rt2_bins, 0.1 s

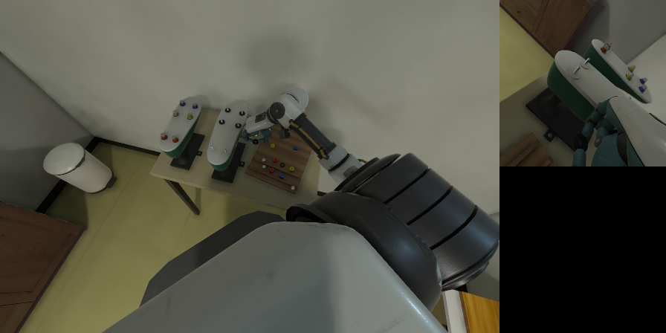R 408 -300 167, 1 0 -100, 63 78 0, 9, tips 18 29 107, 18 63 108, 7 44 65, -10 42 58, -22 41 52. Base. Head -33 61. Camera 46 -41 785, 40 -26 -88, -54 -84 0

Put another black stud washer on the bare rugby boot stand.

0 130 145 136 129 129 135 255 128 128 128 128 128 128 128 128 128 128 128 128 128 128 128 128 128 128 128 128
